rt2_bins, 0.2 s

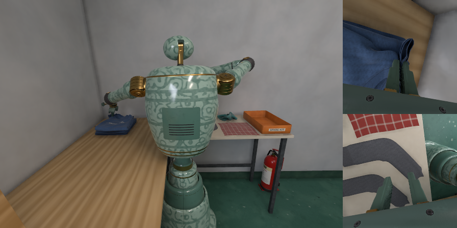R 407 -207 1057, -11 -8 -99, -99 -4 11, 30. L 572 665 894, 42 33 -85, 89 2 45, 4. Base. Camera -867 -11 1357, 95 7 -31, 6 -100 -4

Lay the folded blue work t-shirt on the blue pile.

0 128 128 128 128 128 128 186 131 129 122 130 131 129 210 128 128 128
